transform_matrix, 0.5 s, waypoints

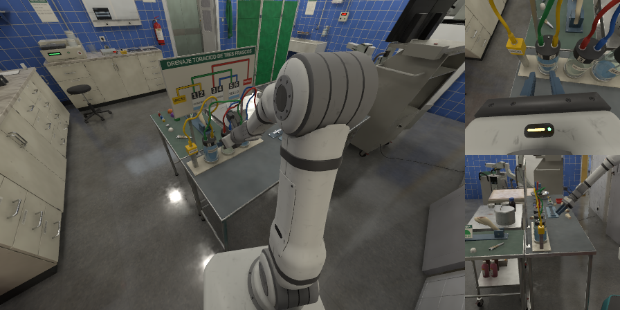R 598 109 221, 57 48 -67, 64 -77 0, 28. Base. Camera 5 139 700, 72 -10 -69, -14 -99 0
matrix: 0.510 0.643 0.571 0.598 0.428 -0.766 0.480 0.109 0.746 -0.001 -0.666 0.221; gripper: 0.028
base: 0.000 0.000 0.000

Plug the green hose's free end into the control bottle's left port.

matrix: 0.517 0.643 0.565 0.574 0.426 -0.766 0.481 0.088 0.742 -0.008 -0.670 0.233
